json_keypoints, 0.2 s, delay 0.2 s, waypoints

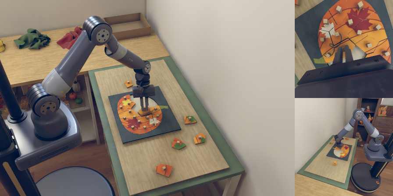R 519 -53 855, -14 -32 -94, -92 38 0, 11. Base. Camera -31 -985 1915, 38 63 -67, 85 -52 0
{"arm": {"points": [535.2, -14.5, 967.3, 533.2, -58.7, 854.7, 504.7, -46.8, 854.7]}, "base": [0.0, 0.0, 0.000]}

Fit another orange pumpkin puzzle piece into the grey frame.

{"arm": {"points": [533.8, -16.6, 959.2, 526.7, -58.6, 846.6, 508.3, -50.9, 846.7]}, "base": [0.0, 0.1, 0.000]}
